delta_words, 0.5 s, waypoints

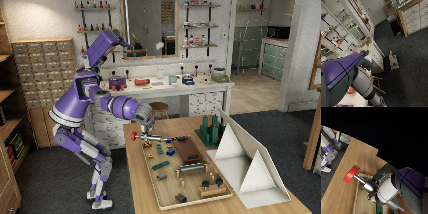R -89 632 1134, 0 100 0, 17 0 99, 24, tips 15 26 124, 23 66 125, 5 66 126, -10 43 55. L -284 374 2117, 0 100 0, -83 0 -55, 96, tips 15 12 123, 21 -106 124, 4 -106 125, -13 -107 122. Base. Camera 1580, -1 37 93, 100 2 0

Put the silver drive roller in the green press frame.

R left 1 up 3 away 1 tipright 1 close 15t505540481i498477491m500478490r500499501 L left 1 down 1 away 1 tipaway 0 B581573454
